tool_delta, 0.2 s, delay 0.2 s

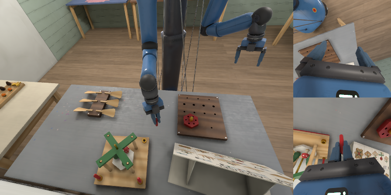R 2 626 375, 13 94 -32, 94 -1 35, 13. L 522 488 644, 9 98 -17, 78 -18 -60, 94. Base. Camera 721, -6 76 65, 100 8 0

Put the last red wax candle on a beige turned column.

R467419518510500523487 B500500500
